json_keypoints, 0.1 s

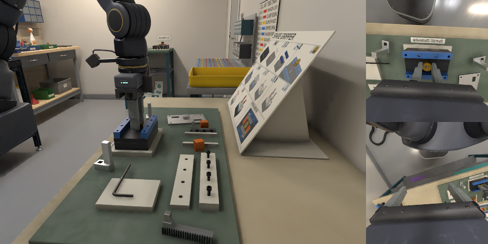R 273 -121 320, 0 0 -100, 0 100 0, 110. L 424 258 66, -1 0 -100, -18 98 0, 23. Base. Camera 693 -208 266, -29 89 -36, 95 31 -1
{"right": {"points": [273.6, -120.8, 440.1, 273.3, -185.9, 320.1, 273.3, -55.9, 320.0]}, "left": {"points": [424.7, 258.1, 185.6, 420.2, 278.9, 65.6, 427.8, 236.6, 65.7]}, "base": [0.0, 0.0, 0.000]}

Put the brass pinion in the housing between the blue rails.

{"right": {"points": [273.7, -120.7, 440.1, 273.5, -185.9, 320.2, 273.5, -55.9, 320.0]}, "left": {"points": [424.7, 258.7, 183.9, 418.9, 286.8, 63.8, 429.2, 229.8, 64.0]}, "base": [-0.2, 0.2, 0.000]}
